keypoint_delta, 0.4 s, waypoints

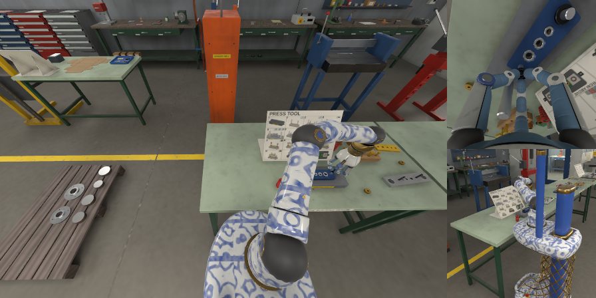R 584 664 421, 0 100 1, -11 -1 99, 9, tips 0 -12 145, 12 7 145, -11 6 145. Base. Head 0 50. Camera 1604, 0 76 65, 100 0 0

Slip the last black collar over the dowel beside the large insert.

R500524500499500504500500495t500518490i476487483m523487483 E499500
